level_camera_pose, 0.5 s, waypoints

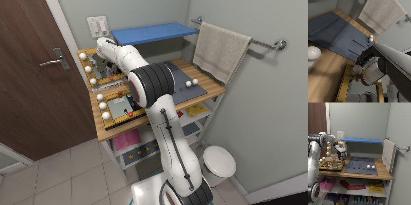R -107 499 667, 0 100 0, 96 0 29, 33, tips 14 36 176, 34 91 177, 9 90 178, -14 58 86, -30 58 77. Base. Head -20 45. Camera 584, 0 71 71, 100 0 0
R473625417500600500596500529033t500500500i500500500m500500500r500500500l500500500 B500500500 E500500

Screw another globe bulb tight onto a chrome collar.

R473625417500600500596500529047t506495501i500508501m500510500r500499506l500499502
